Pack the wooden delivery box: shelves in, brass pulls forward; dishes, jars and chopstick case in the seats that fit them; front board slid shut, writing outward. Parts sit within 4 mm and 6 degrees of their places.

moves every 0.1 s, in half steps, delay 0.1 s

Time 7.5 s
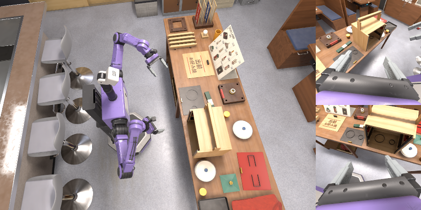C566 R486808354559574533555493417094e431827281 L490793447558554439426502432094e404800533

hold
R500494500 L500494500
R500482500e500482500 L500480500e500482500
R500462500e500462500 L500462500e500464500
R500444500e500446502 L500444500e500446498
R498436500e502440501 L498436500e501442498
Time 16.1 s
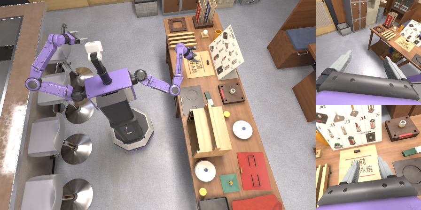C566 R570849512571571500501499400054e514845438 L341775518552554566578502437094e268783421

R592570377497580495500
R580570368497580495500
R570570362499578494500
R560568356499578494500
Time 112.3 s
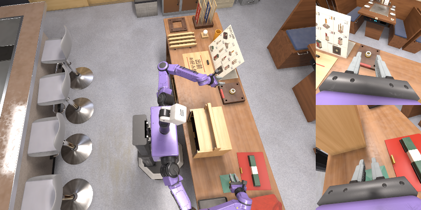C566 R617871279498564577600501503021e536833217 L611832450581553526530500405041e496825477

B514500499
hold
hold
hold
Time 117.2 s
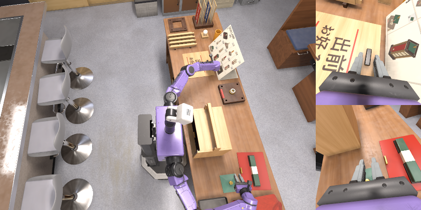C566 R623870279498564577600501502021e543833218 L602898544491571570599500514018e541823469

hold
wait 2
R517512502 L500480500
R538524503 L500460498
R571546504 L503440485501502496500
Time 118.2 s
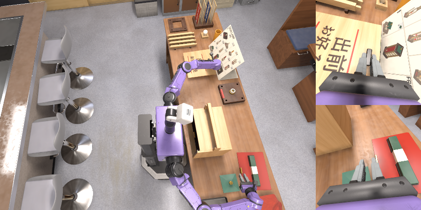C566 R638880280497564577600501503021e557839229 L604884538497571571599493512015e529816474

R519514502 L516374387504510466500
R506504499 L520372384504510466500
L519372382504510466500
L520372384504510466500
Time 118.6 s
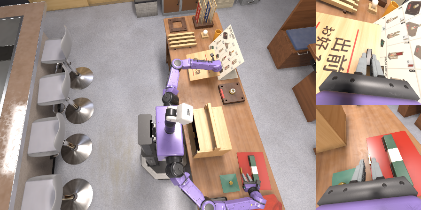C566 R642883280498564577600500503021e560839231 L607864519514568572596474506015e515817477

L517372383504510464500
L515372383502510465500
L513372382502510465500
L513372382502510467500
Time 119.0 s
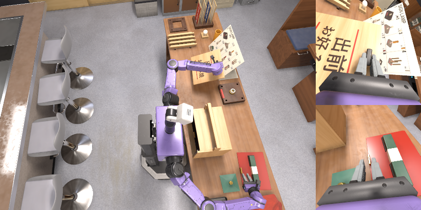C566 R642883280498564577600500502021e560839231 L609846503529563572590457501015e511819477

L515372379502510467500
L513372380502510465500
L512372378500510465500
L510374378500510465500
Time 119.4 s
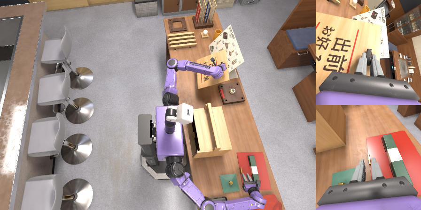C566 R642883280498564577600500502021e560839231 L612825483545556570580440496015e512815477

L510374376500510465500e538444487
L508374377500510465500
L507376375500510465500
L507376373499512463500
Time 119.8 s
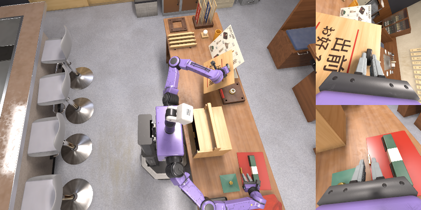C566 R642883280498564577600500502021e560839231 L613805464558545567566425493015e518806475

L506378371499512463500
L504378370497512462500
L503380368497512462500
L503384364495512462500
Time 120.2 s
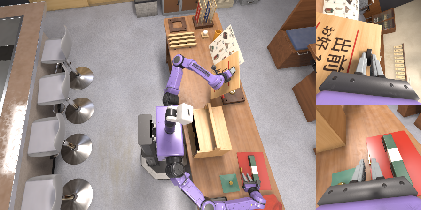C566 R642883280498564577600500502021e560839231 L614785443570533563549413491015e525794470

L502386362495510460500
L502386362495510460500
L502388362495510460500
L500390362495512460500
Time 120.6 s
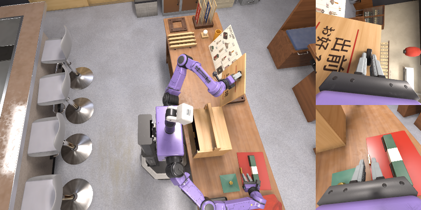C566 R642883280498564577600500502021e560839231 L615764418580516558525404492015e534777456

L499394365495512460500
L499410385494510466500
L500430412496508474500
L500458447498504484500
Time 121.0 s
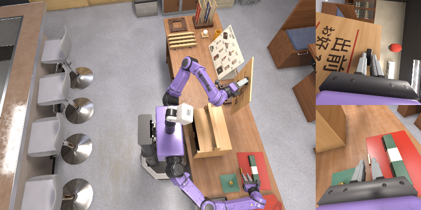C566 R642883280498564577600500502021e560839231 L615749399585503553507400495015e538769446

L498478476
hold
hold
hold
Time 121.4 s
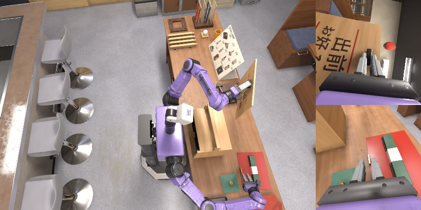C566 R642883280498564577600500502021e560839231 L615744393586498552500400496015e540767440

L500498498
R499508506 L500498498500500498500
R499522515498500500500
R500540527
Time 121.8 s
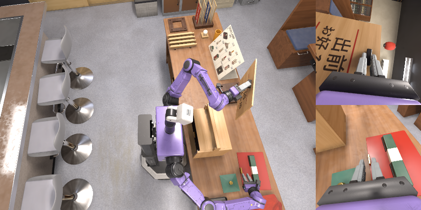C566 R642884281498564577600500502021e560839231 L615744392586498552500400496015e540767440

R500556533
R500562533
R498556527
R500544518
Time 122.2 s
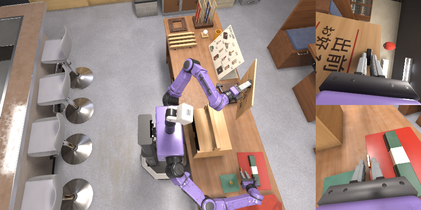C566 R642892286498565576600500502021e561842233 L615744392586498552500400496015e540767440

R499530513
R499518506
hold
hold
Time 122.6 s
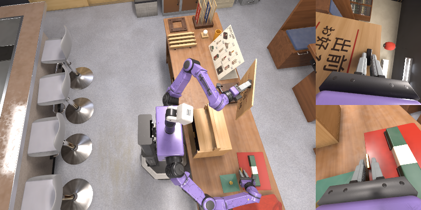C566 R642897288498565576600500502021e561845235 L615744392586498552500400496015e540767440

hold
R500500500500500500479
hold
hold
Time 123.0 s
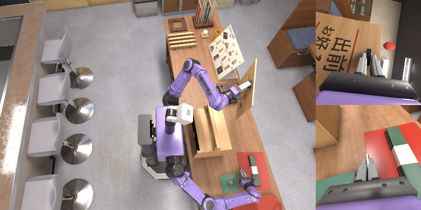C566 R642897288498565576600500502007e561845235 L615744392586497552499400496015e540767440

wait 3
R498482500
R498462500
R494438508500504500500
R489420515501512498500
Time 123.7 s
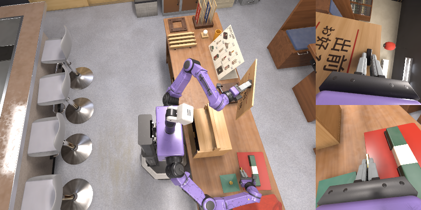C566 R642893288498565576600502502007e561843234 L616744392586498552500400496015e540767440

R478398528501522496500
R470382536501530498500e441476442 L496498501
R463372544501536498500
R460370549501538498500
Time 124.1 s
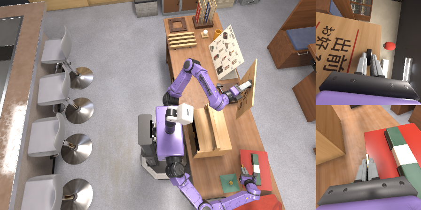C566 R639879292508566575599501488007e555840227 L615744392586497552500400496015e540767440

R456370549501540498500
R454370550501540498500
R454370548501542498500
R451372546501542498500
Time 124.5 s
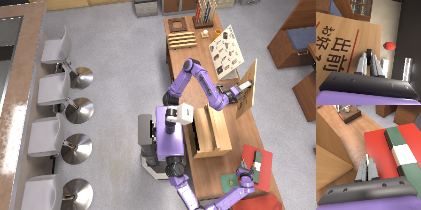C566 R631855301528566570592501462007e545832219 L615744393586497552500400496015e540767440

R451372545501544498500
R447374544501544496500
R444376542501544496500
R440378541501544496500
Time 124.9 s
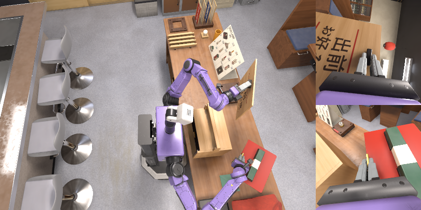C566 R623835308545566560579501439007e543825217 L615744392586497552500400496015e540767440

R438380541501544498500
R436380542501546498500
R434382542500546498500
R432384543499548496500
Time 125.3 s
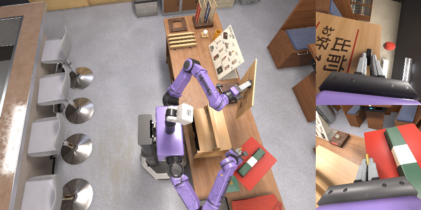C566 R614818314558566548563501422007e548819219 L615744392586497552499400496015e540767440

R428386544499546496500
R430390541499546496500
R438406535500538498500
R451428528498528499500
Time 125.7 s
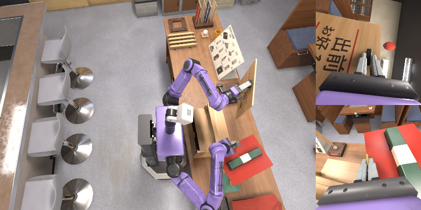C566 R602799320570565531539501408007e558805228 L615744393586497552499400496015e540767440

R469458518498516499500
R485480508498508499500
hold
hold
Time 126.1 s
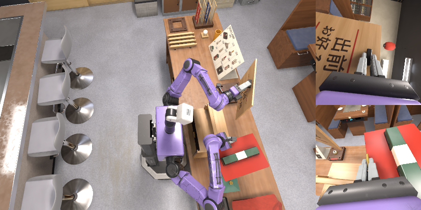C566 R598792324572565523530501405007e560794235 L615744393586498552499400496015e540767440

hold
hold
hold
hold
hold
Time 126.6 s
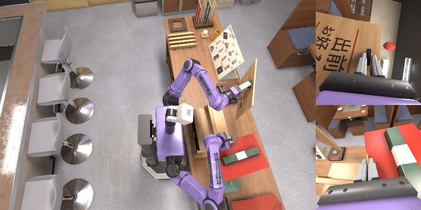C566 R598792323572565523530501405007e560794235 L615744393586498552500400496015e540767440

R498496499497500497500
hold
hold
R498498500
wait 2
B498500503
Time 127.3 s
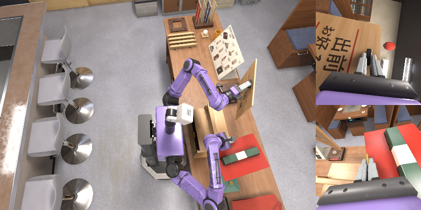C566 R598792323573564523530500405007e560793235 L615744393586498552500400496015e540767440

B493500511
B486500524
L491496504 B479499537
B472499549
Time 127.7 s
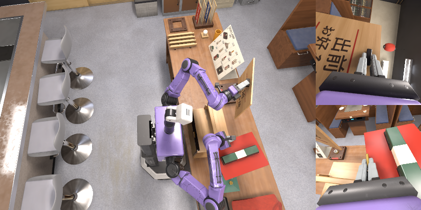C566 R596793326572565525533501406007e561793237 L612744396584498554500400496015e534767442

R493496504 B466498558
R494496501498500499500 B461498567
L494496499 B457497573
R496496499 B454497576
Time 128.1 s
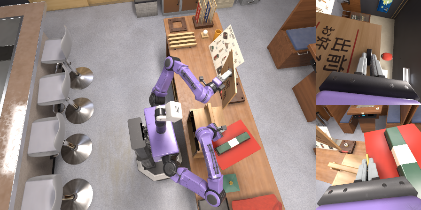C566 R583793343567565537548500412007e564793249 L587744414574498567500400496015e504767446

B453497578
B454497578
B455497577
B458497572
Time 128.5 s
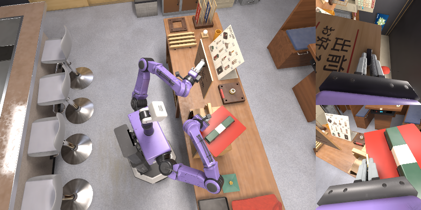C566 R561792361557565551567500425007e564793265 L548744431557497582501400496015e460767443

B462497564
B467498555
L504500499 B473498544
R503500497 B480499533
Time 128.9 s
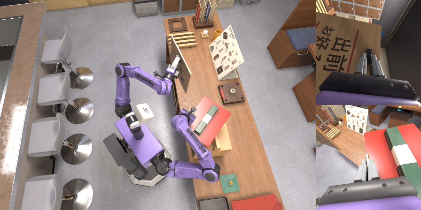C566 R540792372546565561580500440007e561793279 L513744438539497592502400496015e425767433

L506500499 B487499520
R506500499 B493499507
R505500497 L508500498 B492499496
R503498497 B482500483
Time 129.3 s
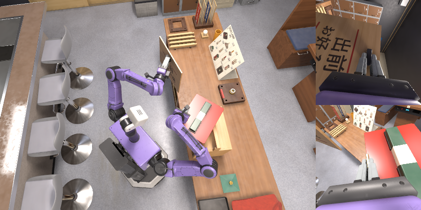C566 R532792374542565564584500445007e559793281 L501744438533498594502400497015e413767427

B467500470
R490492486 B454501458
B445502449
L491492490502502500500 B439503443
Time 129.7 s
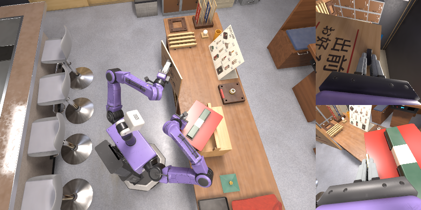C566 R527793360545565561580501440007e547793266 L502745427539498592502400497015e411767421

L500498498 B437503442
B439503444
B444503449
B452502457
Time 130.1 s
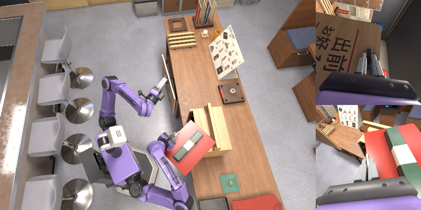C566 R511792328555565553569501428007e516793233 L496744398554497584502400496015e408767408

B463502467
L503502505 B477501479
B490501492
R508502508 L509504510
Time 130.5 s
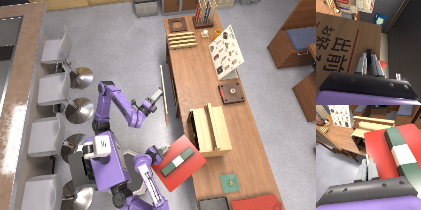C566 R497792309560564547561500421007e494793215 L490743380563497578501400495015e404767401

hold
hold
hold
hold
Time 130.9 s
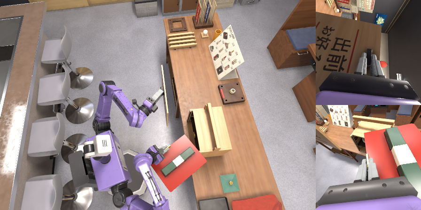C566 R499793311560565547561500421007e494793215 L492744382563498578501400496015e404767401

hold
hold
hold
hold
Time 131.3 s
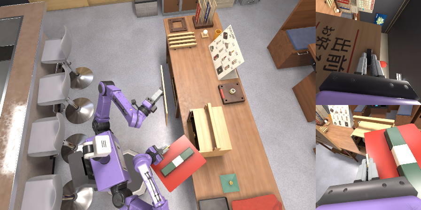C566 R498792311560565547561500421007e494793215 L491744382563497578501400496015e404767401

hold
R493506506500494498500 B500500500
R491518514500486498500 L500498498
R485536530498474499500 L511490495
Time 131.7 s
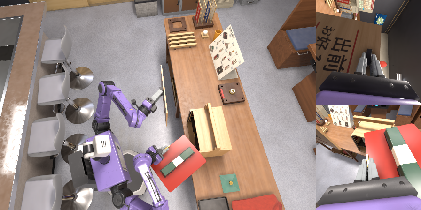C566 R498793311559565548563501422007e495794215 L491744382563497578501400496015e404767401

R481550540497466497500 L526480488
R476560547497460497500 L549464474
R474564547500456498500 L571450461
R472566548500454498500 L587438453
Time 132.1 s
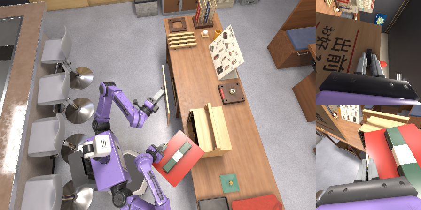C566 R495801318549565558576500436007e498802216 L496741379563498578501400496015e410765395

R472568548500454498500 L592434447
R472570548500454498500 L592432447
R472570548500454498500 L589436450
R474574547500454498500 L573446460
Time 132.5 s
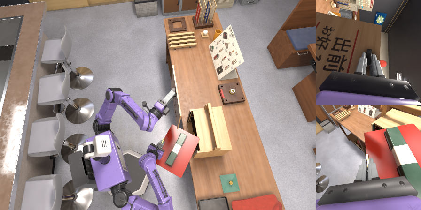C566 R491811325534565568589500455007e499810217 L509731372562498578502400496015e419764384

R481580548501454496500 L554460469
R490588552501454496500e505574511 L530476480
R499598556501454498500
R508604558500456498500
